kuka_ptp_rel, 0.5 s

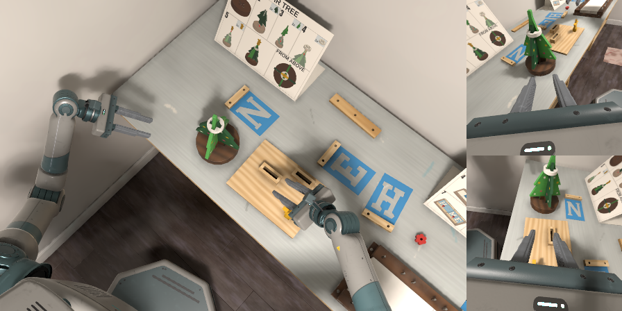R joints 80 64 -91 105 -67 42 -46, 626 -243 188, 27 68 -68, 95 -32 5, 44. L joints 23 25 8 108 75 -98 138, 609 243 173, 34 -74 -57, -91 -42 0, 42. Torso joints 740. Base. Camera 277 -263 1392, 29 16 -94, 47 -88 -1

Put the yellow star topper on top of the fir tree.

R: PTP_REL {A1 -10.85, A2 4.36, A3 3.30, A4 -10.06, A5 16.15, A6 5.92, A7 -26.91}
L: PTP_REL {A1 0.14, A2 0.02, A3 -0.04, A4 -0.04, A5 0.01, A6 -0.06, A7 0.10}
SET_torso({t1 -1.1})
